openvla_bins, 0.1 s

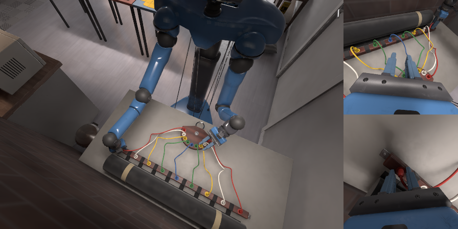R -327 232 1037, 1 43 90, 90 -40 18, 30. L 178 177 881, -71 61 36, -48 -79 38, 27. Base. Camera 1080, -1 -43 -90

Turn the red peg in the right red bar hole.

128 128 127 128 128 128 0 128 128 128 128 128 128 73 128 128 128
